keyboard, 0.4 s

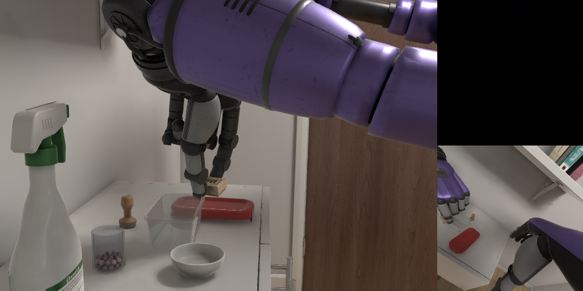R 98 33 1112, 0 100 0, -99 0 11, 168, tips 26 -18 216, 37 182 218, 7 183 219, -22 184 213, -49 181 180. L -26 193 792, -9 97 23, -47 16 -87, 13, tips 39 -53 219, 37 -113 220, 9 -70 112, -16 -58 116, -31 -51 142. Camera 312, 0 17 99, 100 -1 0

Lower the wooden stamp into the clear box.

L> a45 r8 w19 i8 q17 l4 x13
